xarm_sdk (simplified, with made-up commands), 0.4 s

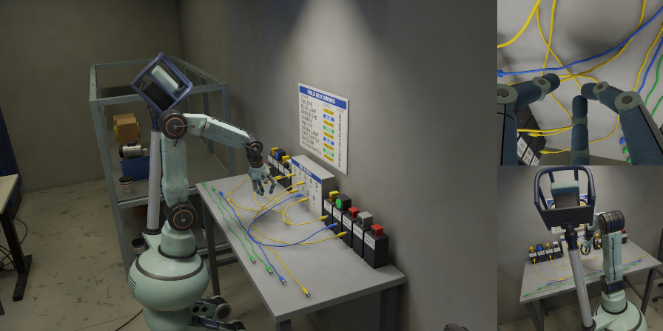R 352 -5 137, 21 13 -97, -75 65 -7, 20, tips 0 -34 147, 8 5 147, -9 5 147. Base. Camera -449 -1506 937, 41 84 -37, 88 -46 -7
arm.set_servo_cartesian([351.9, -5.1, 137.4, -175.7, 13.5, -129.9])
arm.set_gripper_position(118)
arm.move_thumb(0.0, -33.7, 146.6)
arm.move_index(8.5, 5.0, 146.6)
arm.move_middle(-8.8, 4.7, 147.0)
base.move(0.0, 0.0, 0.0)

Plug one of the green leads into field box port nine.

arm.set_servo_cartesian([331.3, 94.3, 128.4, -176.0, 13.9, -119.8])
arm.set_gripper_position(119)
arm.move_index(8.6, 4.5, 146.4)
arm.move_middle(-8.8, 4.8, 147.0)
base.move(-0.1, 0.0, 0.0)
